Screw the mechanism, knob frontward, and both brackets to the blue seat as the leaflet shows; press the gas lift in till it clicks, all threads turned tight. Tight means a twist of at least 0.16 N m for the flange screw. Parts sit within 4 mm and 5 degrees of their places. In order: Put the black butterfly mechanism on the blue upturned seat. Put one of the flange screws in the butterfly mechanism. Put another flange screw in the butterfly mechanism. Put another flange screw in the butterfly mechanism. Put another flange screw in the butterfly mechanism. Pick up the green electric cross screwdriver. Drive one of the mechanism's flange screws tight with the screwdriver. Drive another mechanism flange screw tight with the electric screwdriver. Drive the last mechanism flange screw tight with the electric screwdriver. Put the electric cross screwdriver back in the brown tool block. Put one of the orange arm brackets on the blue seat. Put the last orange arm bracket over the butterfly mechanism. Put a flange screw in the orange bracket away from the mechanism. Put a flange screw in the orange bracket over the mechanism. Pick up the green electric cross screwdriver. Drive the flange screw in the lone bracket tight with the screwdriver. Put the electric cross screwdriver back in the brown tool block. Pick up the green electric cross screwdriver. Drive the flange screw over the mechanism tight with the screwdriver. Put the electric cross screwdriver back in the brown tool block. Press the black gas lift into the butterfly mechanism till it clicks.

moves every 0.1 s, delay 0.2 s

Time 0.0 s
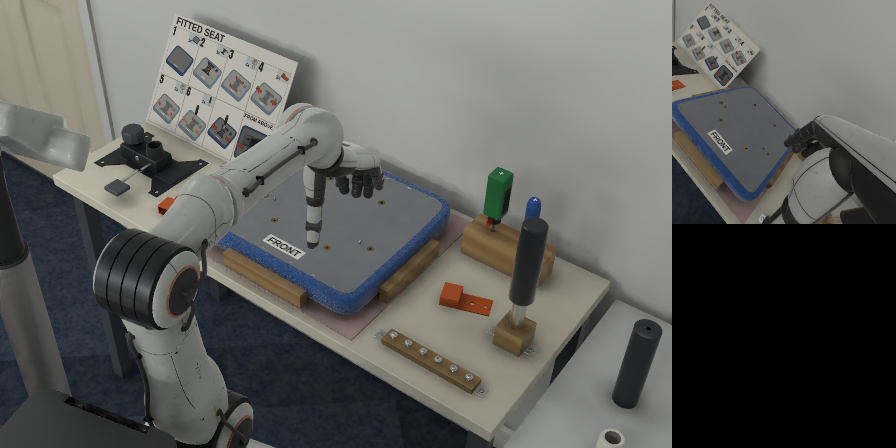C539 R500749562499600499539501592136t521485675i530648677m506649678r482650673l460647646e448673437

hold
B502503500
B508511500
B516521500
R499500502 B524531500
B529539500
B534546500
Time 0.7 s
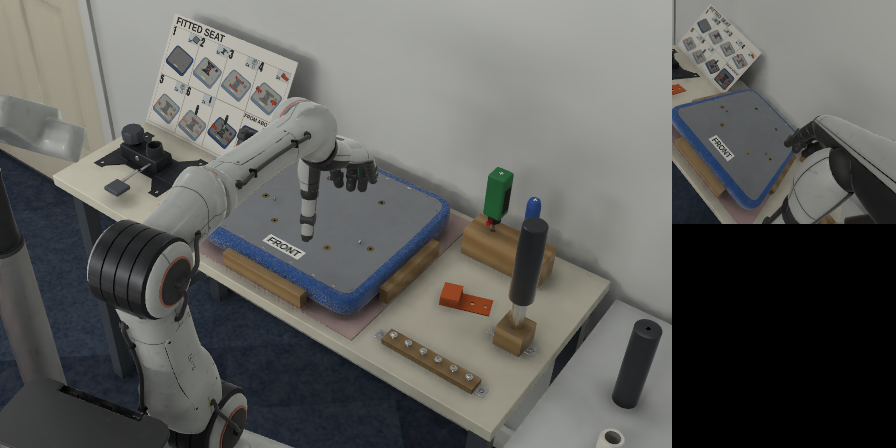C539 R495749571499600500539501592136t521484675i530648677m506649678r482650673l460647646e442673446

B537549500
B537550500
B536549500
B533544500
B529538500
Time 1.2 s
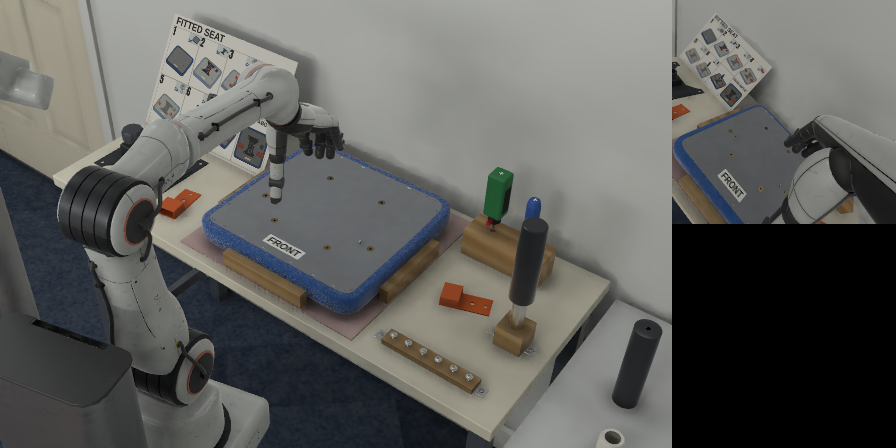C539 R476749602500600499539501592136t521484675i530648677m506649678r482650673l460647646e426673474

B523530500
B516521500
B507510500
hold
hold
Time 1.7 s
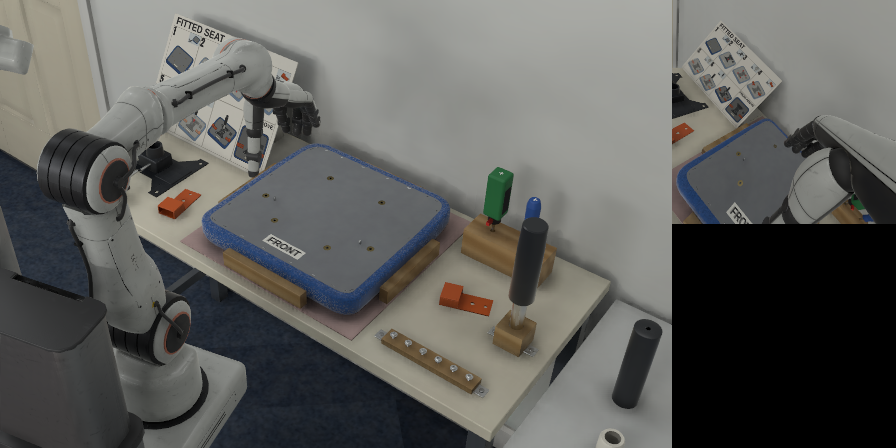C539 R469749615500600499539501592136t521484675i530648677m506649678r482650673l460647646e417673490

hold
hold
R493503507t500503501i500497501m500496500r500496500l500497501
R486506515500501500500t500509501i500491501m500491500r500491500l500493504
R477510524500502500500t500512501i500489501m500488500r500488500l500493504
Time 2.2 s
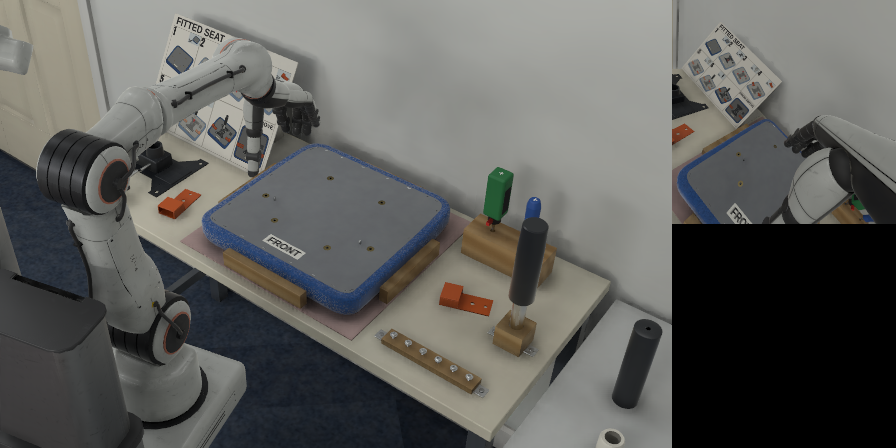C539 R468749616499600499539501592136t521485675i530648677m506648678r482648673l460646647e417673490

R471513530501503500500t500511500i500489500m500488500r500488500
R467516534501503500500t500511500i500490500m500488500r500488500l501494503
R465516536501502500500t500512500i500489500m500488500r500488500l501491504
R464516537501502500500t500513500i500490500m500488500r500488500l501490504
R465517536501503501500t500512500i500490500m500488500r500488500l500489503
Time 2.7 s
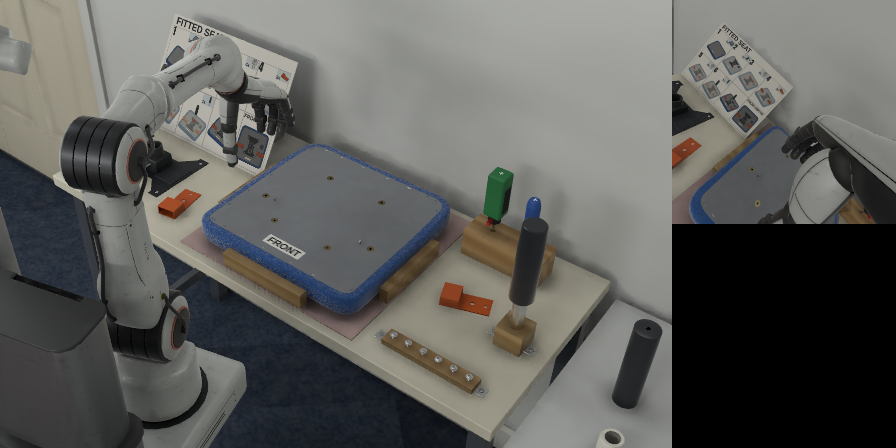C539 R450758634500600499544501590098t521507677i530626678m506626678r482626673l461632653e423672501

R465517537501503501500t500511500i500489500m500489500r500490500l500489501
R465516536501502501500t500503500i500496500m500495500r500495500l500495500
R464516536501502500500t500502500i500496500m500497500r500497500l500497500
R465516537502503500500t500501500r500499500l500496500
R466516536502503501500t500511499i500493499m500496499l500496500
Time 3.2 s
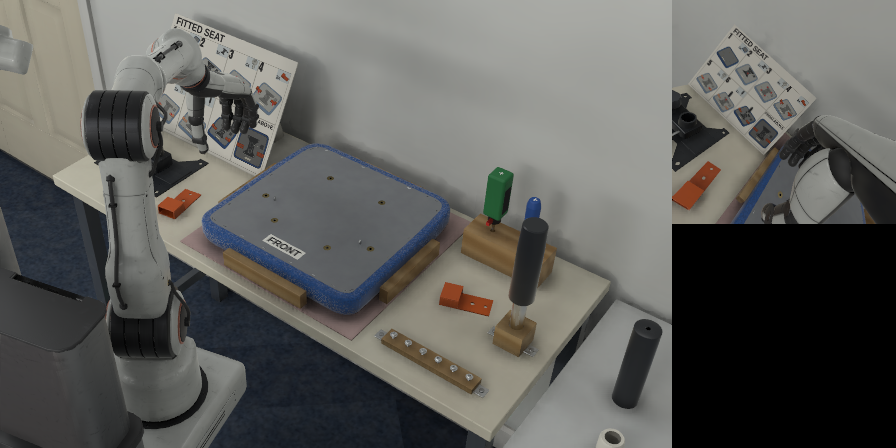C539 R432766652500600498549502587077t521517677i530616678m506614678r482615673l461621655e423673522

R465516536501503501500t500501500i500499500m500499500
R465516536501503500500t500499500m500501500
R466516536502502500500i500502500
R466515535502502501500
R466515535501503501500
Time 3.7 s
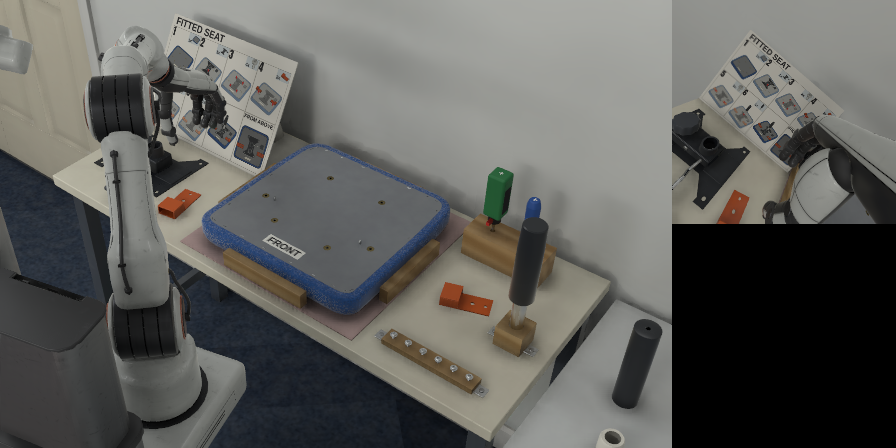C539 R412776672500600499554501584072t521520677i530613678m506613678r482614673l461616655e416681544

R466515536501503500500
R465516536501503500500
R465516536502503500500
R466515536502502501500
R469515533502502501500
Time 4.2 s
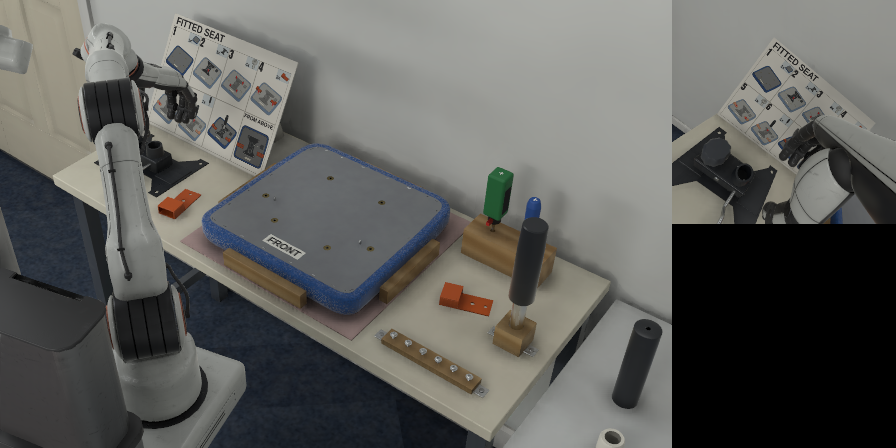C539 R392785692500600499559501581072t521520676i530613678m506613678r482614673l461616655e406698565

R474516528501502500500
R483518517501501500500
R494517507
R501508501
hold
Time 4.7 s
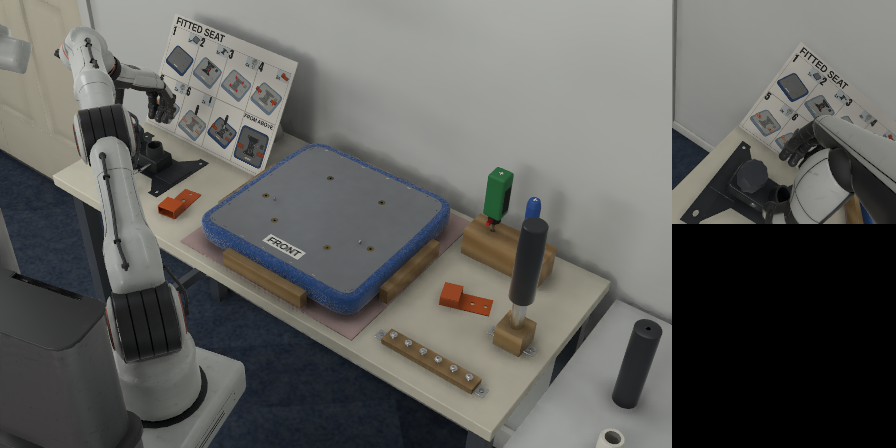C539 R380795704501600499561501579072t521520676i530613678m506613678r482614673l461616655e398718578

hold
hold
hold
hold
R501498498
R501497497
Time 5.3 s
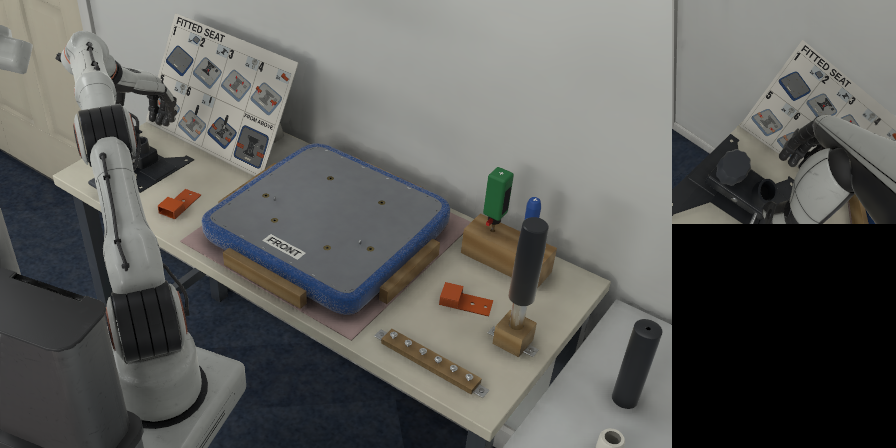C539 R380796704500600500561500579072t521520676i530613678m506613678r482614673l461616655e398717577

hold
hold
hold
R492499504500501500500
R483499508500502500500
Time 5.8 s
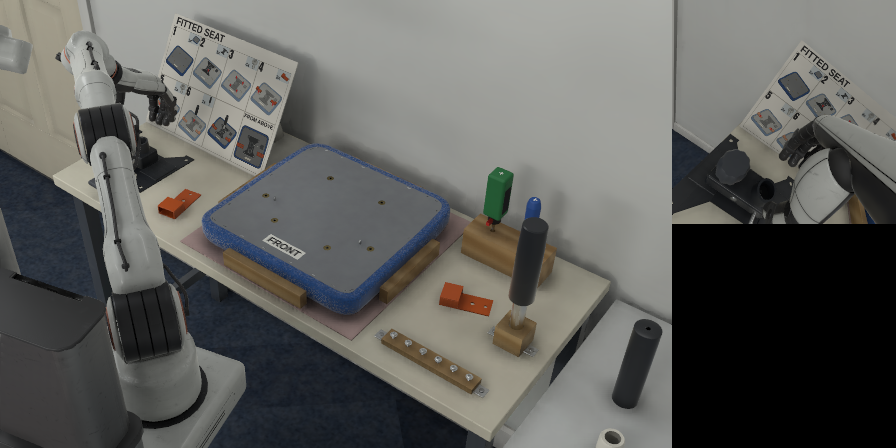C539 R380795704500600500561500579072t521520676i530613678m506613678r482614673l461616655e398717577

R479500508500502500500
R482499507
R490499504
hold
hold
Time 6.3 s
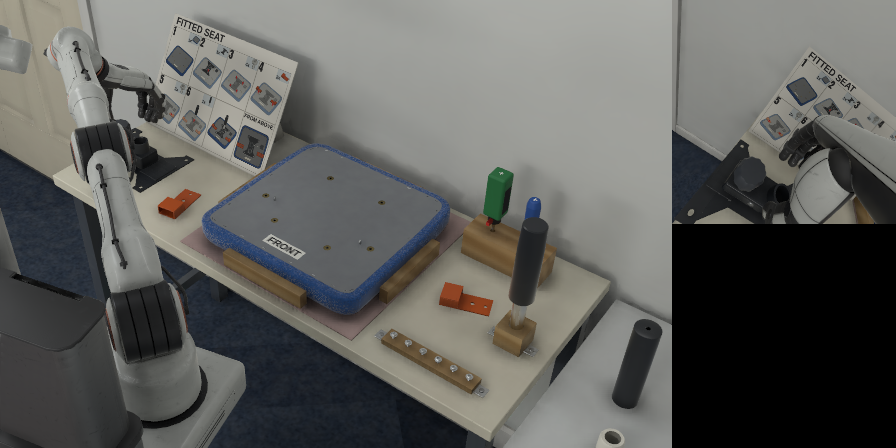C539 R372796708500600500563500578072t521520676i530613678m506613678r482614673l461616655e393732582

hold
R500508498
R500517498
R500525499501501501500
R500527499
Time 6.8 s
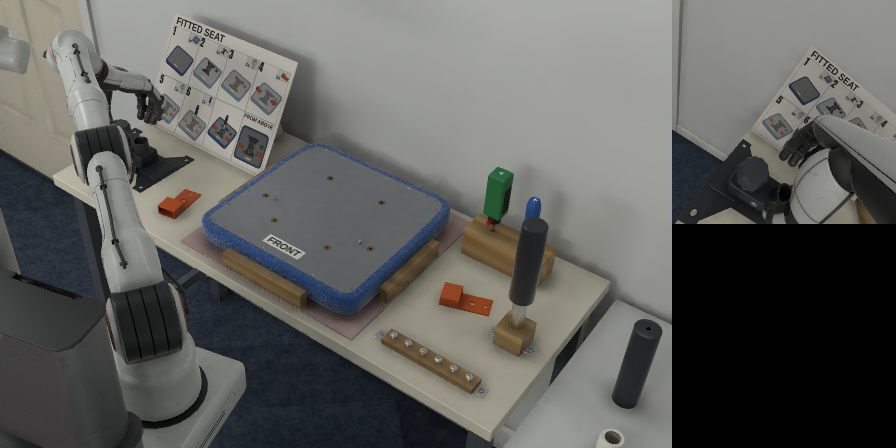C539 R372801708500600500563500578072t521520676i530613678m506613678r482614673l461616655e393731582

R501527498
R501523499
R500519499
R500514499
R500506499
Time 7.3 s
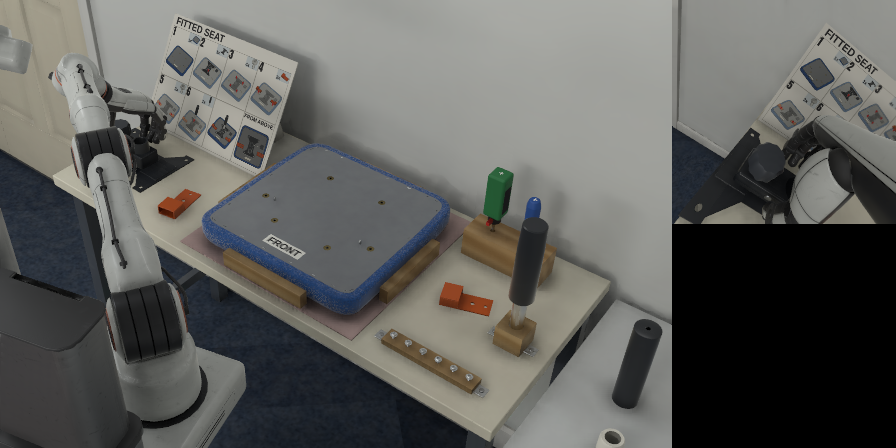C539 R372813708499600500564500577072t521520676i530613678m506613678r482614673l461616655e393734583

hold
R501498498
hold
hold
Rt500503500i500497500m500497500r500497500l500498500
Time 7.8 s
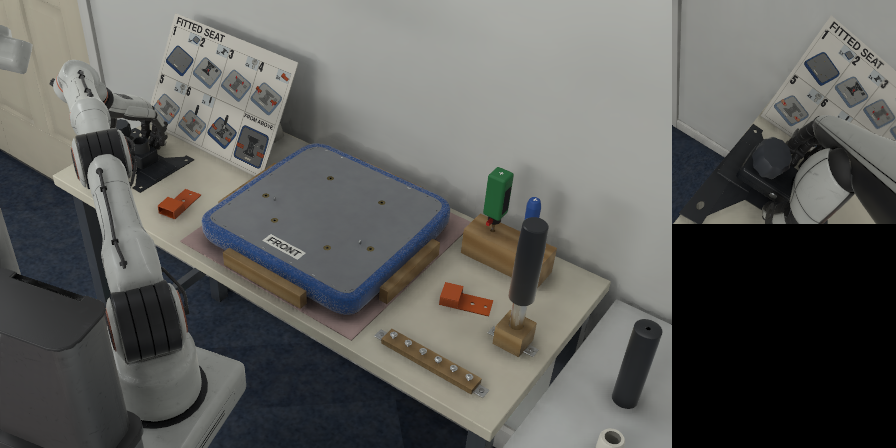C539 R372815708499600501564500577072t521520676i530613678m506613678r482614673l461616655e393734583

Rt500505500i500495500m500495500r500495500l500496500
Rt500505500i500495500r500495500l500496500
Rt500504500i500495500m500495500r500495500l500496500
Rt500504500i500495500m500495500r500495500l500495500
Ri500495500m500495500r500495500l500495500
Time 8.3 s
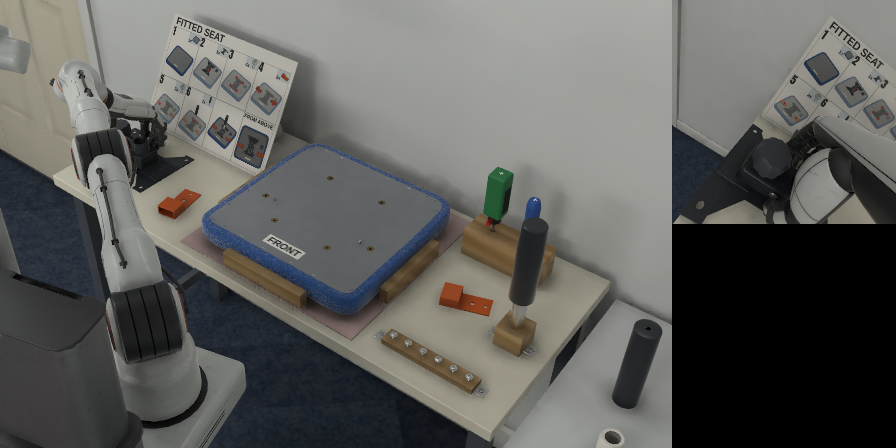C539 R372815708499600500563500577060t522526677i530606678m506607678r482607673l461611655e393734583

Rt500504500i500495500m500495500r500495500l500495500
Rt500504500i501500500m500500501r500495500l500495500
Rt499500500i500499500r500499500l500495500
Rt500512498i500493499m500497499r500498499
Rt502525494i499486497m500493497r500496499l500498500
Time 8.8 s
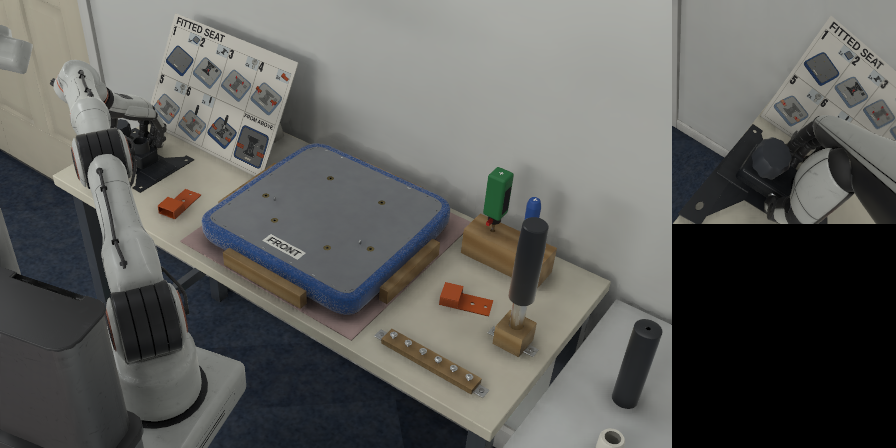C539 R372815708499600501563500577055t522528677i530604678m506604679r482603673l461603655e393734583

Rt503534491i499482496m500490497r500495499
R500497499i499482496
R500490499500500500500t503534491i499480496m500489498l500498500
R501483499
R501476499r501495499l500498500
R501474499m501491497l500498500
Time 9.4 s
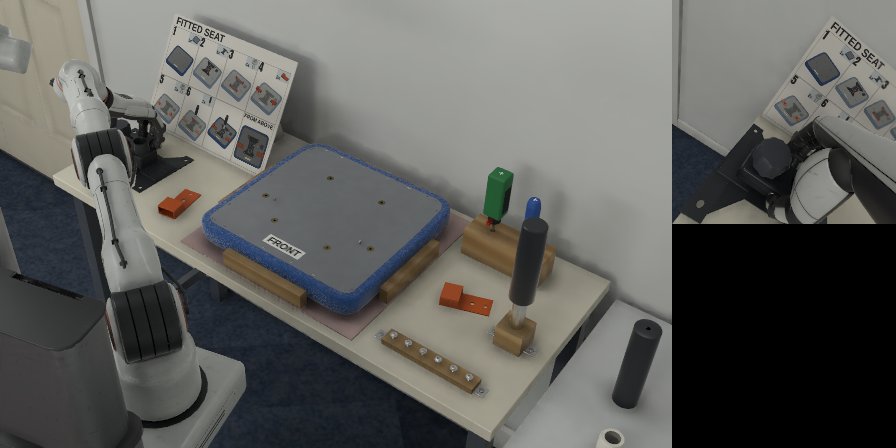C539 R372813708500600500563500577050t523531677i529602678m505602678r482602673l461600655e393734583

R500478499
hold
R501492498
hold
hold
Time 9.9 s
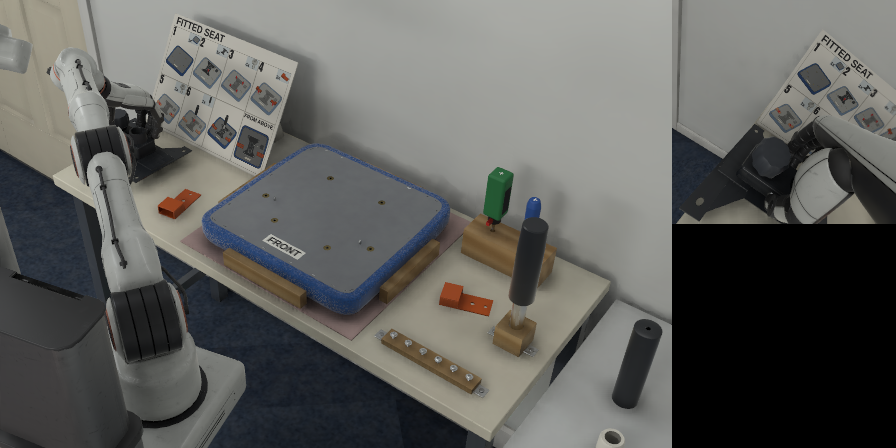C539 R372808708500600500563500577050t523531677i529602678m506602678r483601673l461599655e393732582

Rt500534490
hold
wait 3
R502485496
R504476493500498500500
R509475488500495500500
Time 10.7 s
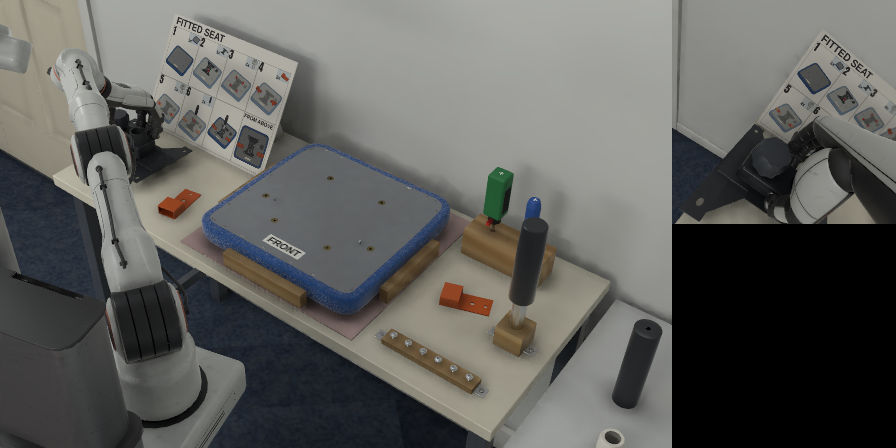C539 R372806708500600500563500578050t523531677i529602678m506602678r483601673l461599655e393731582

R514483482499493500500
R516487478499493501500
R518485476500492501500
R522482471500489501500
R526481466499487500500t499534491i500480495
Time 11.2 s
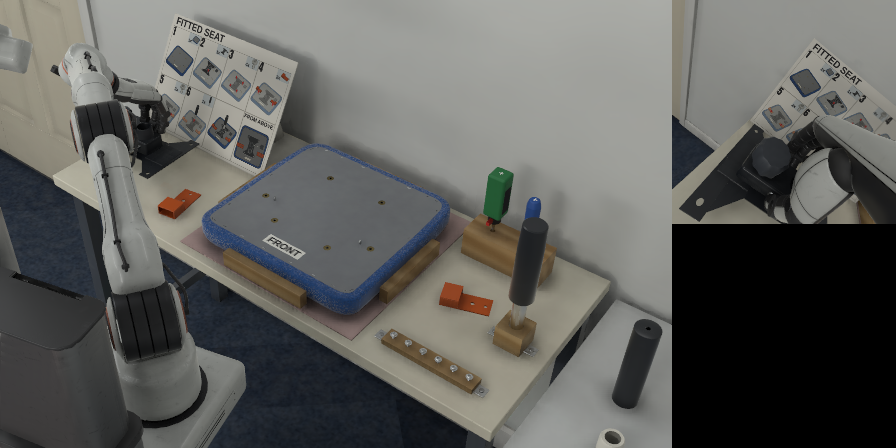C539 R380799698499600501551500586050t523531677i529602678m506602678r483601673l461599655e400709573

R530479462499486500500
R531478460499485500500
R534478459499484501500
R535480460499484501500
R537484464499485500500
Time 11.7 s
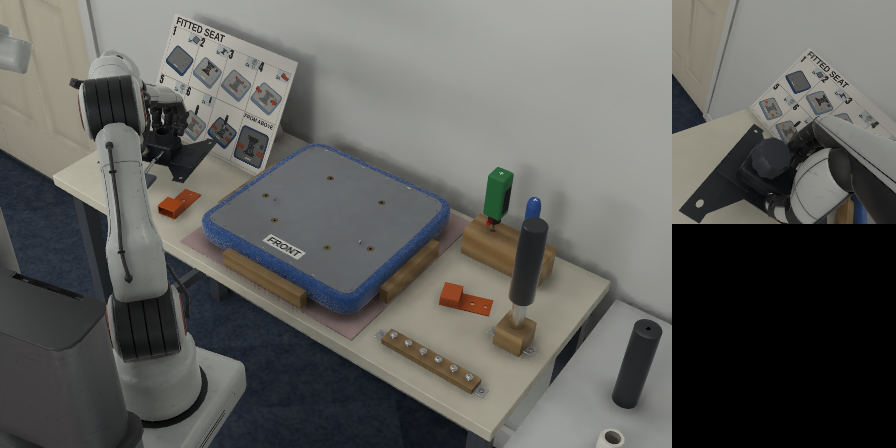C539 R395791680499600501527500596050t522530677i530602678m506602678r483601673l461599655e413686552

R536488470499486500500
R535491474499487500500
R533493477498488500500
R531495480498489500500
R531495480498489501500
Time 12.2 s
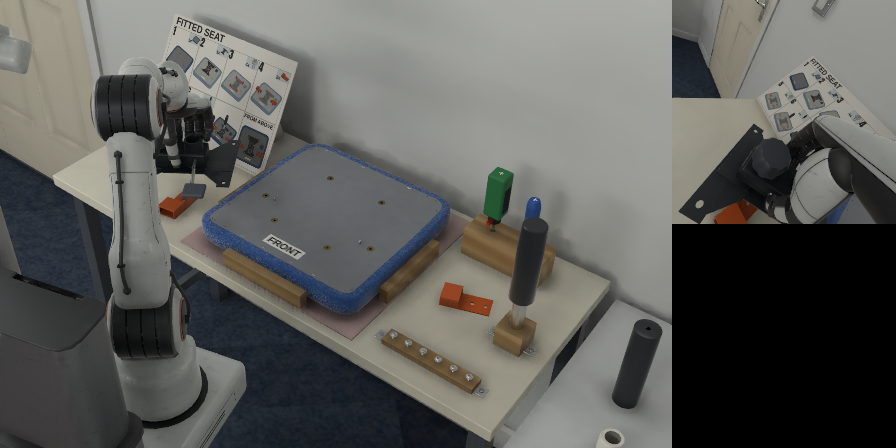C539 R415788663499600500498500600050t522530677i530601678m506602678r483601673l461599655e423678537

R532495480499489501500
R532494480499489500500
R534495478499488500500
R537495475499487501500
R541496474499486501500
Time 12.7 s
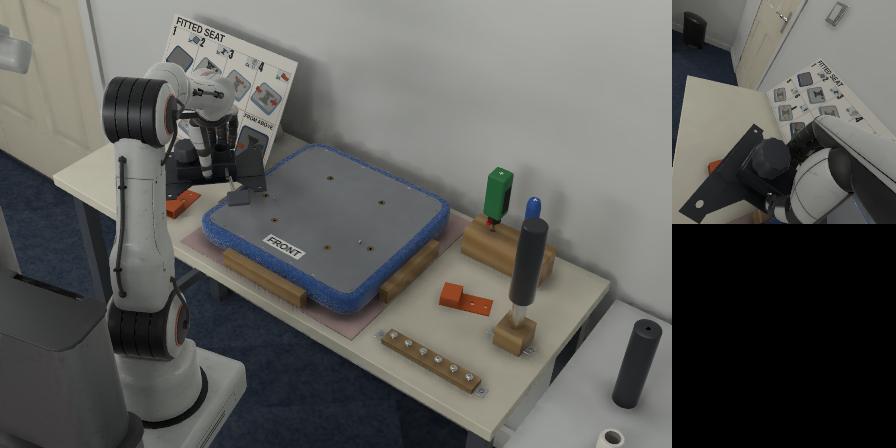C539 R431788653499600500478500598050t522530677i530601678m506602678r483602673l461599655e428676531

R545496474499485500500
R547497475498484500500
R550498478498483500500
R552499482498483500500
R553499484498484500500
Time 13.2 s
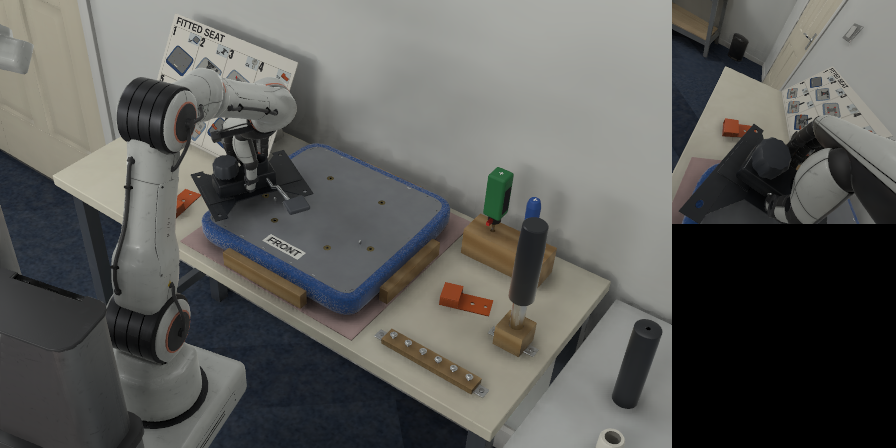C539 R456788641499600501451499587050t522530677i530601678m506602678r483602673l461599655e437677531

R552499485497484500500
R552500486497484500500
R551500487498484500500
R548500488498485500500
R539502490498488500500
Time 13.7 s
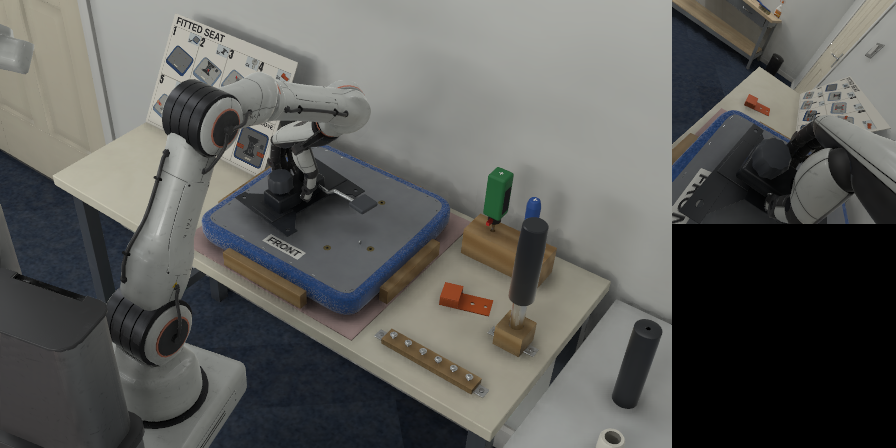C539 R484790634499600500426499568050t522530677i530601678m506602678r483602673l461599655e453685541

R521508494498494500500
R507509497
R500504499
hold
hold
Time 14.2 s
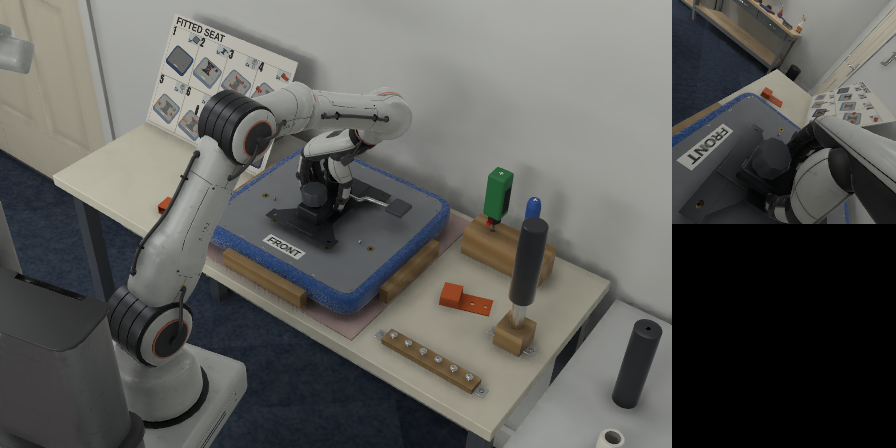C539 R495795632498600499419499559050t522530677i530601678m506602678r483602673l461599655e462692546

hold
R499495499
hold
R498496500
hold
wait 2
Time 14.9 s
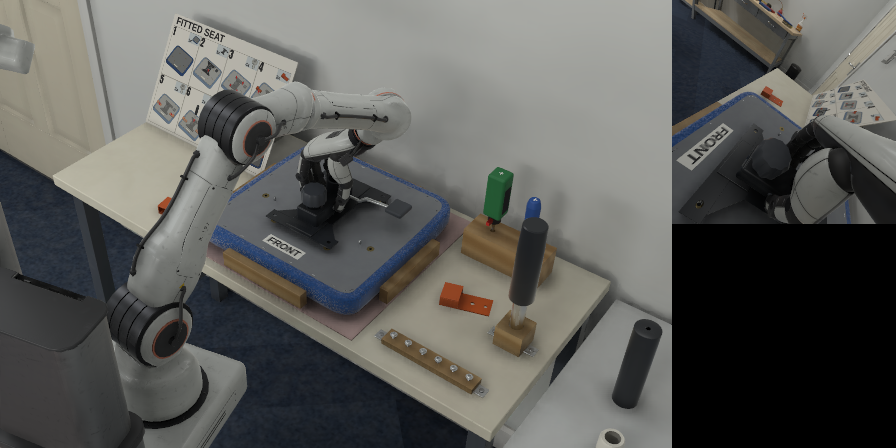C539 R495795632499600499419500559050t522530677i530601678m506602678r483602673l461599655e461692546

R499499499500501499500
R498503499500502498500
R498504499
R499502499
R500499499
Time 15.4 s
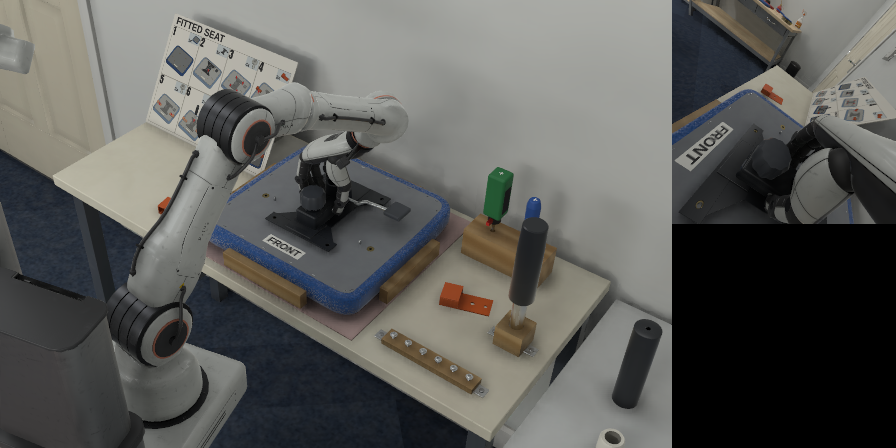C539 R495798632500600498420501560050t522530677i530601678m506602678r483602673l461599655e461691546

hold
hold
R500500499t500518496i500490498m500496499r500498500
Rt501500500i500499500m500499500r500499500
Rt500499500i500501500m500501500r500501500l500501500
Rt500499500i500502500m500502500r500502500l500502500
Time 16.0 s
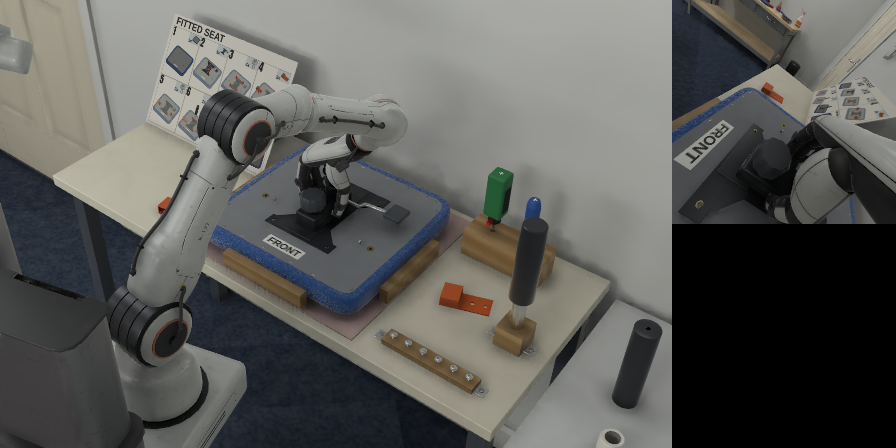C539 R495799632500600499420501560052t522529677i530602678m506602678r483602673l461599655e461692546

Rt499499500i500502500m500502500r500503500l500503500
Rt500498500i500502500m500503500r500503500l500504500
Rt500493500i500508500m500507500r500508500l500513500
R499499499t500494500i500507500r500506500
Rt500497500i500503500m500503500
hold
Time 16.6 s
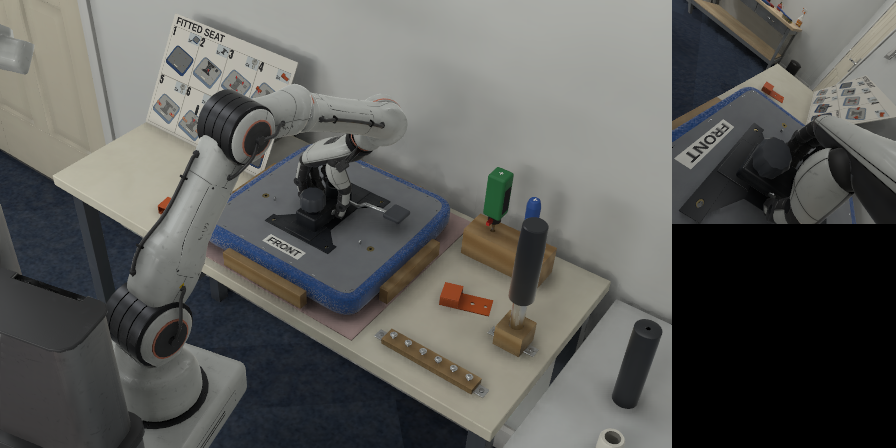C539 R495799632500600498420501560067t522522677i530611678m506610679r483610673l461612655e461692546

R500495499
R500488499
R499479499t500501500
R499471500
R499466500
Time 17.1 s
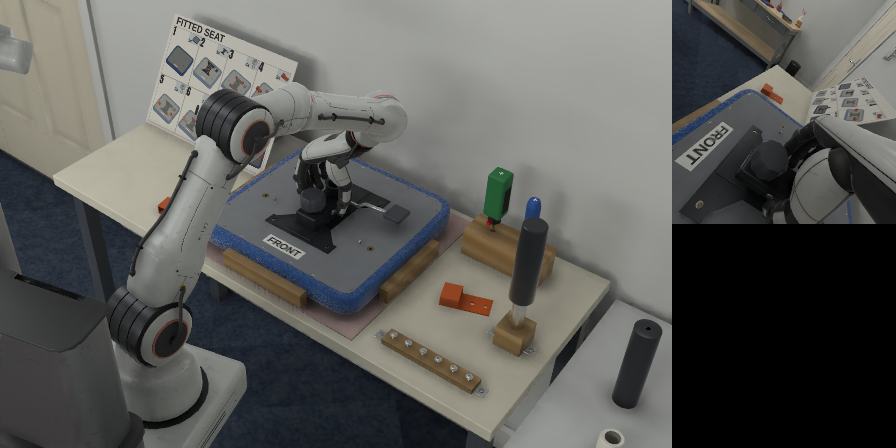C539 R495794632500600498420501560067t522522677i530610678m506611679r483611673l461614655e460690545

R500467499
R500471499
R500479499
R499487499
hold
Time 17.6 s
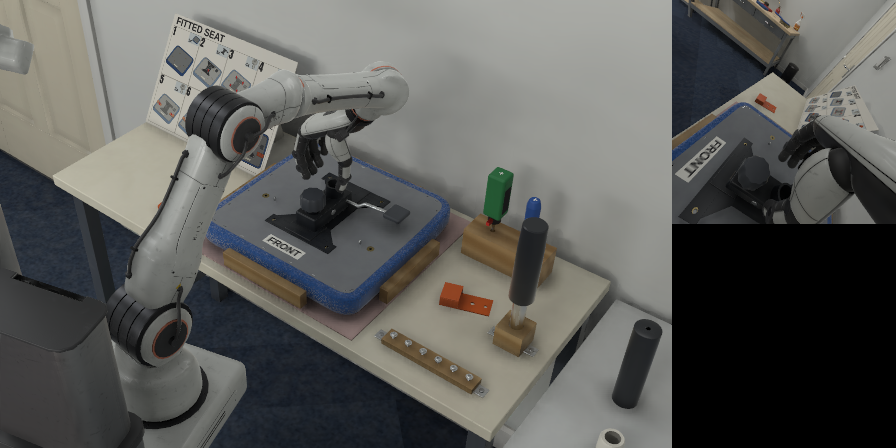C539 R495779632501600499420501560066t522523677i530610678m506611679r483611673l461614655e457687542

hold
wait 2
Rm500500499
Rt499496500i499506501m500493497r500499499
Rt500484502i497518502m501471482r500479492l501492500
Rt500471501i494530500m501460460r502453466l506463488
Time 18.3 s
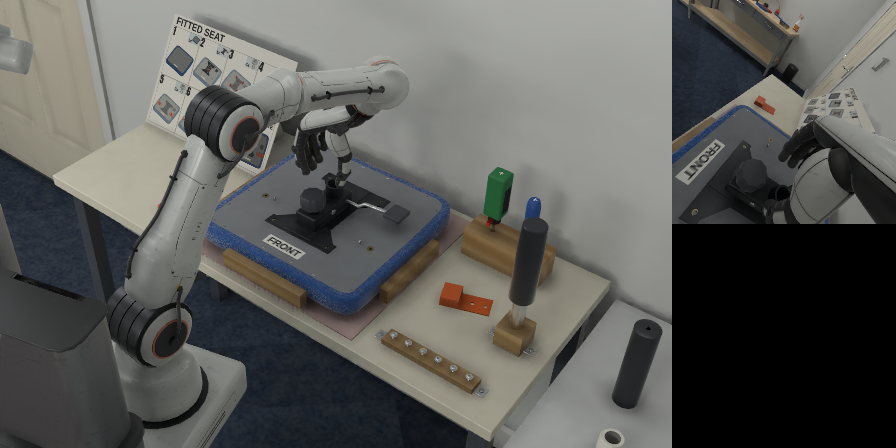C539 R495778632500600498420501560067t522522677i530612679m506608677r483611673l461614655e457687542

Rt500469498i493527497m502464442r503452440l509443458
Rt500480496i497517496m501483452r505474438l507458441
Ri497508497m501495479r502495463l505485452
Rm501499491r500500485l500499475
Rm501500495r500501495l501501491
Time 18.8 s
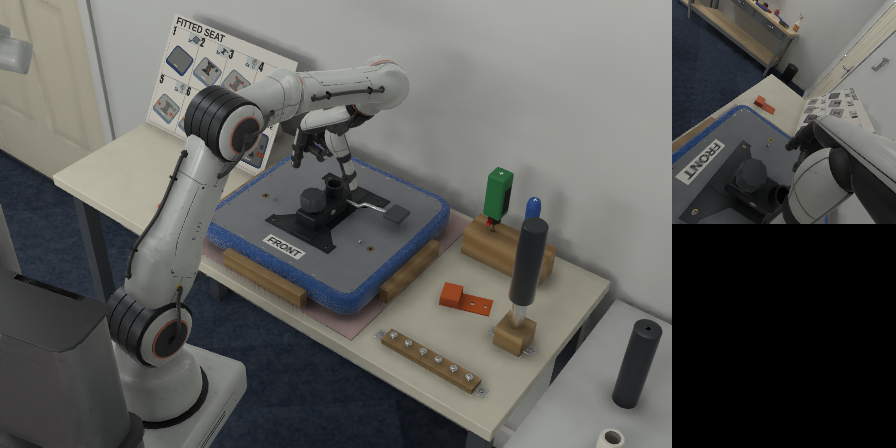C539 R495777632500600498420501560097t521486676i523647677m508562611r486556603l469554602e457687542

Rr499500497l500501496
Rt500505502i500495502l501501497
R501495499t500512501i500486502
R502490498500501500500t500515501i500482502
R504489495500502500500t500511500
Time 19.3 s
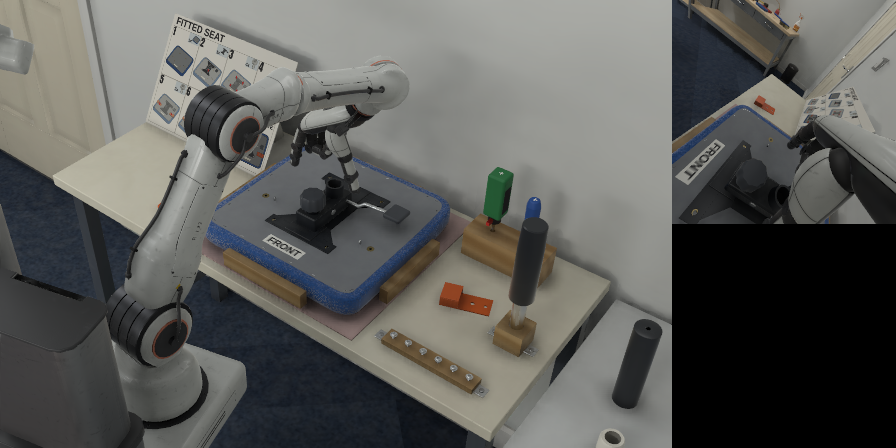C539 R495777632500600498420501560095t521487676i522645677m509562606r486557594l470556585e457687542

R507493492500504500500i500490499
R512499488500506501500i500490500
R517505485500508500500t500501498i500489500
R520510482500510500500t500508500i500487497
R521510480500510500500t500512500i500489492
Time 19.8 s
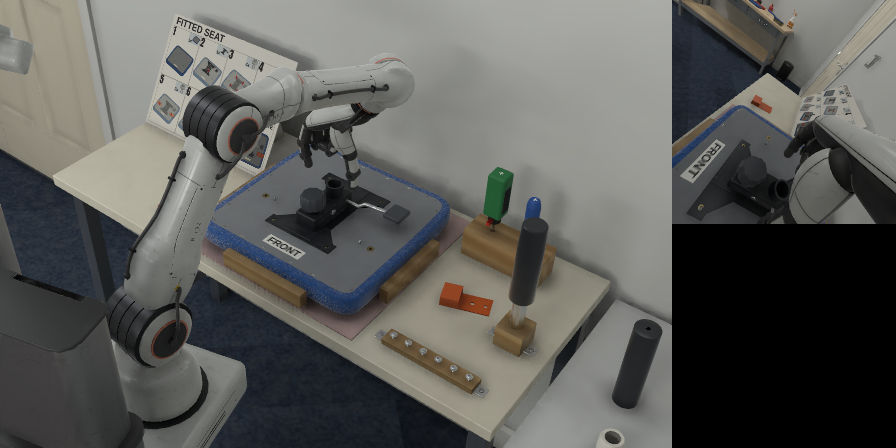C539 R499775628500600498425501566070t521501677i522622678m509562606r486557594l470556585e458686538

R521510479501510500500t500512500i501488484
R521511479501511499500t500511500i502489483
R521511479500511499500t500509497i502490488
R521511479500511499500t500510490i501491495
R520511478500511499500t501511481i501491499
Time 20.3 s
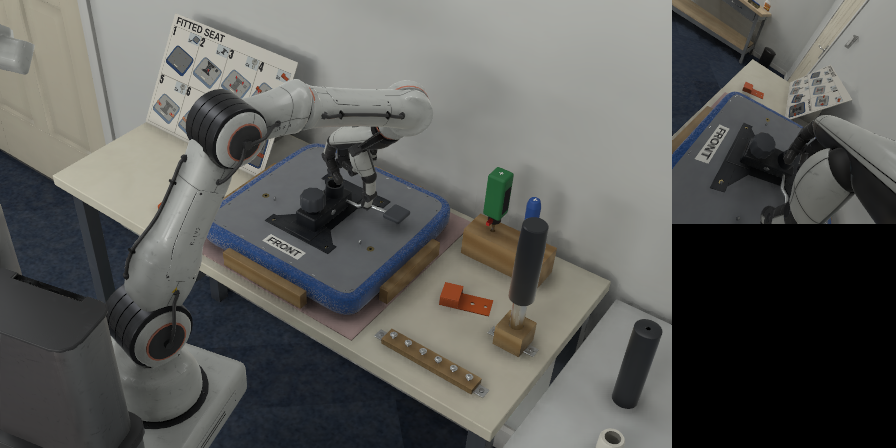C539 R511781618499600499440500580042t521518677i523600659m509562606r486557594l470556585e460684532

R519511476500511499500t501510482i500495500
R517511476500511499500t502510489i501495500
R515511475500511499500t502510496i501496500
R514511473500511499500t501508499
R512512473500510499500t500505500i500498500
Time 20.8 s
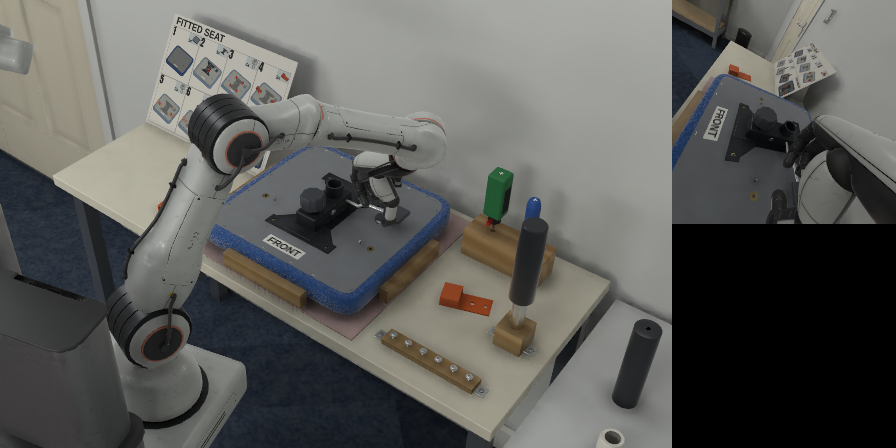C539 R522788606499600499458500591019t524535655i525590657m509562605r486557594l470556585e461683527

R511512473500510499500
R510512472500511499500t500503500
R509512471500511499500t501503500
R507512471500511500500t500501500
R505511471499511500500t500502498i500496498m500500499r500500499l500500499
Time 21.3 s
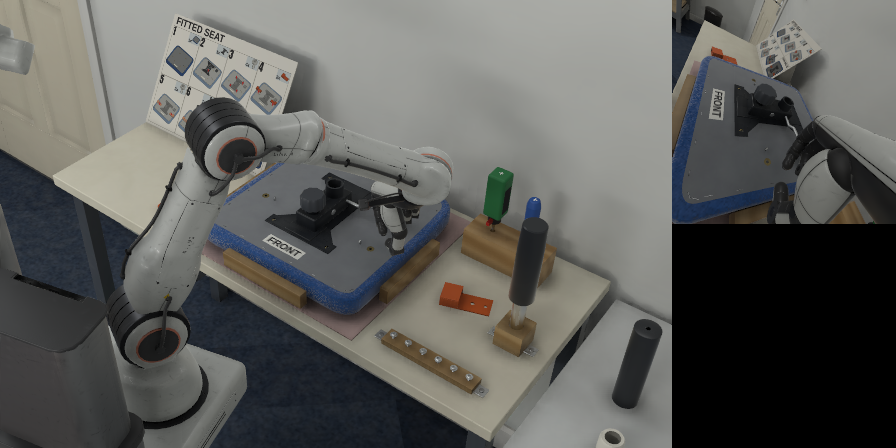C539 R529795591499600500478500598010t524543655i525587657m509562605r486557594l470556585e460681520

R503511471499511499500t500502500i500499500m499500500r500501500l500499500
R501511471500510499500i500501500r500500501l500500501
R500511470500510499500m500500501r500500501l501500500
R500511470499511499500
R499511470499511500500
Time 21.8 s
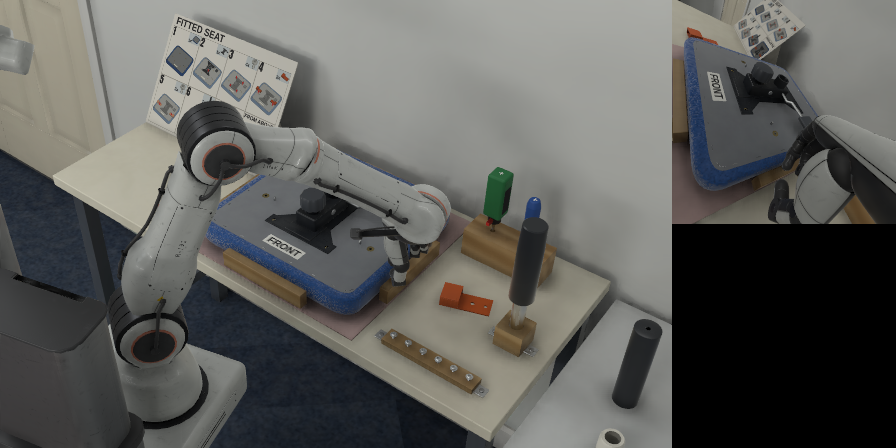C539 R532801575499600501499499600007t525546655i525587656m508562605r486557594l470555585e457678514

R498511470500511500500
R497511470500510500500
R498510473499509499500
R498510475499509499500
R498509480499508500500
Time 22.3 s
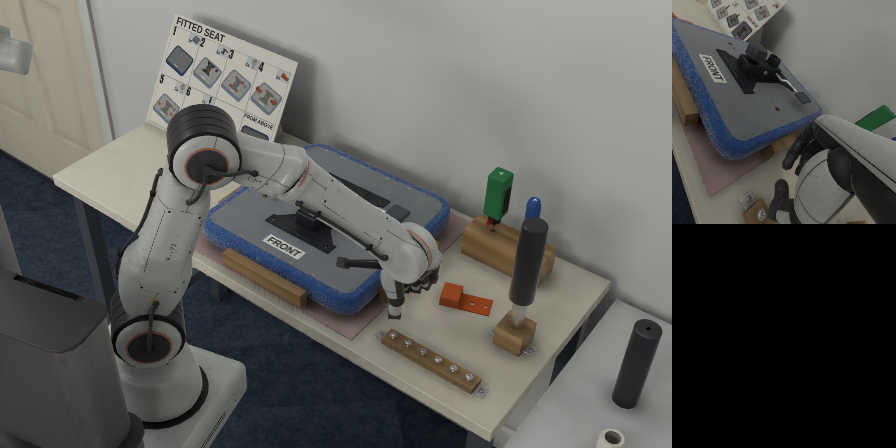C539 R532808559499600501519499598007t525546655i525587656m509562606r486557594l470555585e453677509

R499509485499505500500
R500509490499503500500
R499509494
R499506498
R499503499
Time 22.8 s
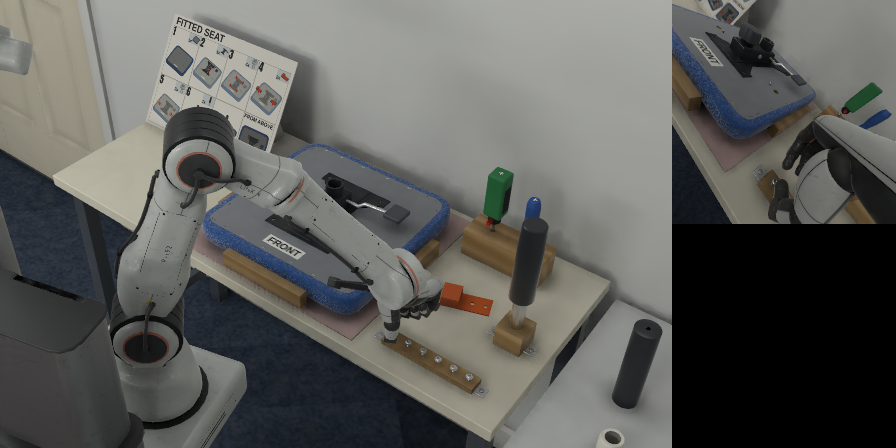C539 R532813550499600500530500595007t525546655i525587656m509562606r486557594l470555585e454677508

hold
hold
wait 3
R500499501500501500500
hold
hold
